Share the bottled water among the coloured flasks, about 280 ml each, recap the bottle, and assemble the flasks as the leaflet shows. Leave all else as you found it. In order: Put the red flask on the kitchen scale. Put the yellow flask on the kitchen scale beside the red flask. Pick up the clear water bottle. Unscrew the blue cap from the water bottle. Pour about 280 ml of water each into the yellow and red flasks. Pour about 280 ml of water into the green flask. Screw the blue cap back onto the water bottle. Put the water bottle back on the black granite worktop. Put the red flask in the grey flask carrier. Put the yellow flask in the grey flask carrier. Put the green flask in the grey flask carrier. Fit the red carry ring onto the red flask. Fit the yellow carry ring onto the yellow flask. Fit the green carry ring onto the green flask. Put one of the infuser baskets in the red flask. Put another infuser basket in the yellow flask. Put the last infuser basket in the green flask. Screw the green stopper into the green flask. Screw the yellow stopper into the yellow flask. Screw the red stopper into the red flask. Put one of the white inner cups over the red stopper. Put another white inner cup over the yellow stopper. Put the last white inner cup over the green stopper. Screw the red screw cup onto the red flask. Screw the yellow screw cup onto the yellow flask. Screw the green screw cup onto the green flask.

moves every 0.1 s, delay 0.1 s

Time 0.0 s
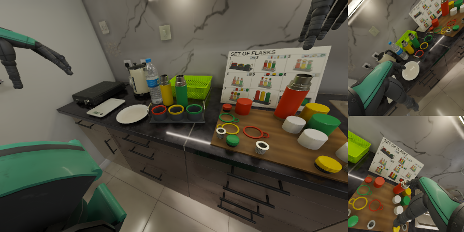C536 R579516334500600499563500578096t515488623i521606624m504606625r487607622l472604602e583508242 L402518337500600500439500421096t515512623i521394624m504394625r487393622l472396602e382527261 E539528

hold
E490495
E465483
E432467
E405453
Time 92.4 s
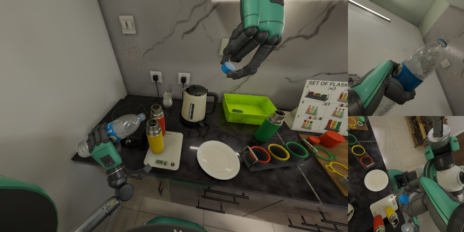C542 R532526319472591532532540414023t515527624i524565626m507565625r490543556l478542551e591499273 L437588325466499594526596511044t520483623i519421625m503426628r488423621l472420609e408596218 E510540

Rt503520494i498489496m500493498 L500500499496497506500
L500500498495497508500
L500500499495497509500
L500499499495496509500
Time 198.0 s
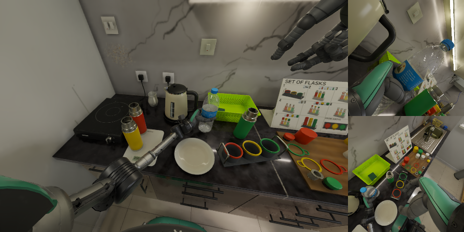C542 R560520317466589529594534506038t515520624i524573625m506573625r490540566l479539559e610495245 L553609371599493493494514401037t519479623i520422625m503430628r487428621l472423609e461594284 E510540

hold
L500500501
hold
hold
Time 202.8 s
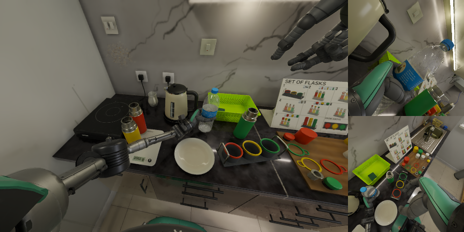C542 R560520317466589529594534506038t515520624i524573625m506573625r490540566l479539559e610495245 L553609372600493493494514401037t519479623i520422625m503430628r487428621l472423609e452582298 E510540

Lt499480495i500508499m501510497r500503499l500502500
L500500500t499500500i500500501m500501500r500499500l500499500
Lt500501500i500499500m500499500
Lt499500500i500499500m500499500r500498500l500498500
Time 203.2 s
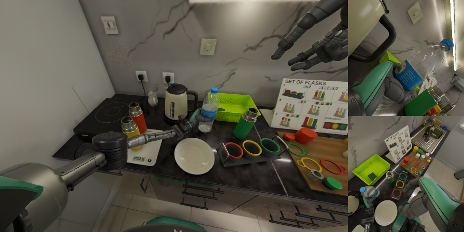C542 R560520317466589529594534506038t515520624i524573625m506573625r490540566l479539559e610495245 L553609372600493493494515401042t520482623i520420625m503429628r487427621l472422609e452580300 E510540

Lt499499500i500499500m500498500r500498500l500498500
Lt499500500i500498500m500497499r500497500l500497500
Lt497507500i500492500m500489497r500490500l500493500
Lt495514501i500486500m500483497r500486500l499485498
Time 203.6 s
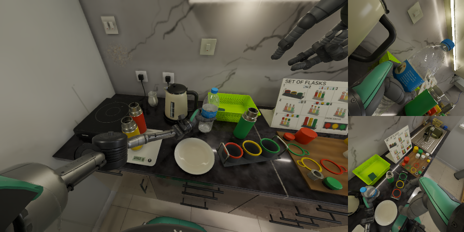C542 R560520317466589529594534506038t515520624i524573625m506573625r490540566l479539559e610495245 L553609372600493493494514401047t520484623i520417625m503427628r487425621l472420609e452580300 E510540

Lt494522500i501480499m501481498r500483500l500485497
Lt497520500i501482498m501481499r500485500l500487496
Lt499516498i500491499m500482500r500482500l500489495
Lt501508499m500487500
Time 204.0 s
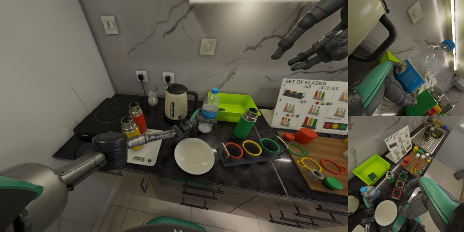C542 R560520317466589529594534506038t515520624i524573625m506573625r490540566l479539559e610495245 L553609372600493493494514401093t515507624i521394624m504403625r487405621l472401605e452580299 E510540

Lr500491500
Lt500501500l500498499
hold
hold
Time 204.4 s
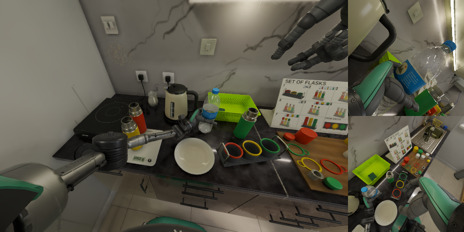C542 R560520317466589529594534506038t515520624i524573625m506573625r490540566l479539559e610495245 L553609372599493493494514401096t515513623i521394624m504394625r487393621l472396603e452580299 E510540

Li501501500
Lt500499500
hold
hold
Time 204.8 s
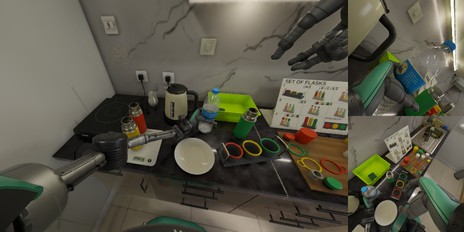C542 R560520317466589529594534506038t515520624i524573625m506573625r490540566l479539559e610495245 L553609372599493493494514401096t515512623i521395624m504394625r487393621l472396602e452580299 E510540

hold
hold
L494499500
L485499501
